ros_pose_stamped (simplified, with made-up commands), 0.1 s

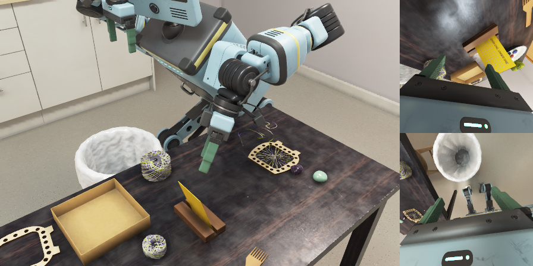R 427 62 258, 0 0 -100, 0 -100 0, 110. L 475 523 117, 47 3 -88, 62 70 35, 94. Camera 891 1022 644, -51 -64 -57, -78 62 0
right_pose: {position: {x: 0.4274, y: 0.0621, z: 0.2577}, orientation: {x: -1.000, y: 0.000, z: 0.000, w: 0.000}}
right_gripper: {position: 0.1100}
left_pose: {position: {x: 0.4747, y: 0.5234, z: 0.1172}, orientation: {x: 0.372, y: 0.897, z: 0.105, w: 0.217}}
left_gripper: {position: 0.0939}

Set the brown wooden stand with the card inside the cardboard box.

right_pose: {position: {x: 0.4276, y: 0.0623, z: 0.2576}, orientation: {x: -1.000, y: 0.000, z: 0.000, w: 0.000}}
left_pose: {position: {x: 0.4838, y: 0.5139, z: 0.1187}, orientation: {x: 0.428, y: 0.882, z: 0.115, w: 0.161}}
